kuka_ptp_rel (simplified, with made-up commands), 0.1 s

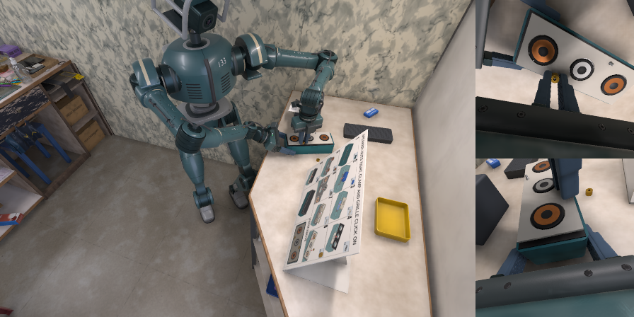R joints 80 -12 -121 97 -2 -42 -79, 329 268 18, 36 81 -47, 91 -41 0, 80. L joints 62 70 -65 122 81 -94 39, 372 296 72, 0 0 -100, 19 98 0, 12. Torso joints 340. Base. Camera 987 -227 830, -63 23 -74, 40 91 -6

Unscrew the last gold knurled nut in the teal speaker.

R: GRIP(69.9)
L: PTP_REL {A1 -0.61, A2 -0.10, A3 0.75, A4 -0.13, A5 0.03, A6 -0.27, A7 12.63}
L: GRIP(2.6)
